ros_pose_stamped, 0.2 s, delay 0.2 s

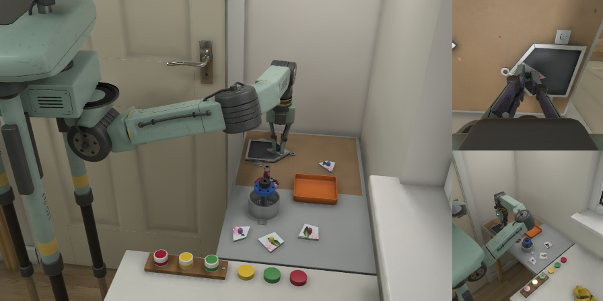R 690 299 31, 0 0 -100, -100 5 0, 10. Base. Camera 600 -1069 883, -5 84 -54, 100 5 0
pose: {position: {x: 0.6904, y: 0.2987, z: 0.0305}, orientation: {x: 0.690, y: -0.724, z: -0.001, w: 0.001}}
gripper: {position: 0.0104}
base: {forward: 0.0000, left: 0.0000, turn_left: 0.000}

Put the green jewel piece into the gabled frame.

pose: {position: {x: 0.6904, y: 0.2986, z: 0.0315}, orientation: {x: 0.690, y: -0.724, z: 0.000, w: 0.001}}
gripper: {position: 0.0258}
base: {forward: -0.0001, left: -0.0001, turn_left: 0.000}
